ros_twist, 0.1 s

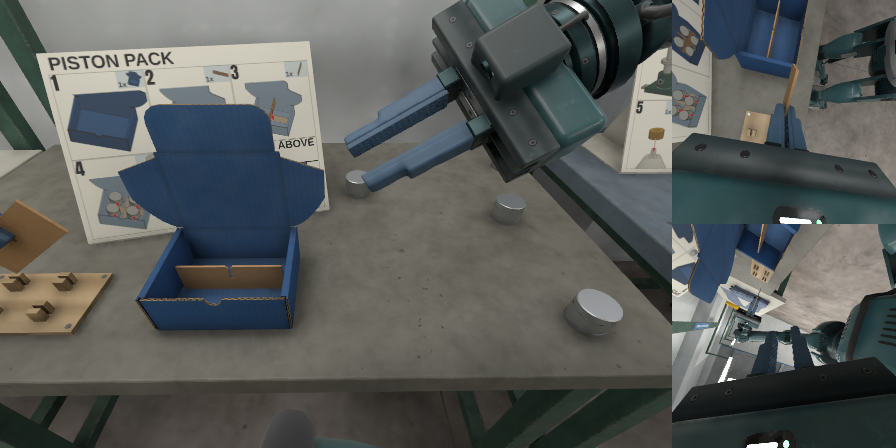R 308 -62 1084, -2 88 -48, -78 -31 -54, 20. L 394 303 979, -7 -56 -82, -99 12 1, 2. Base. Head -7 40. Camera 113 -11 1192, 76 -10 -65, -13 -99 0

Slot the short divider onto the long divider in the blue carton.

right_twist: {linear: {x: 0.063, y: 0.161, z: -0.093}, angular: {x: 0.28, y: 0.55, z: -0.30}}
right_gripper: {position: 0.020}
left_twist: {linear: {x: -0.011, y: -0.093, z: 0.024}, angular: {x: -0.72, y: 0.11, z: 0.00}}
left_gripper: {position: 0.000}
cmd_vel: {linear: {x: 0.000, y: 0.000}, angular: {z: 0.00}}
head: {pan: 0.00, tilt: 0.00}
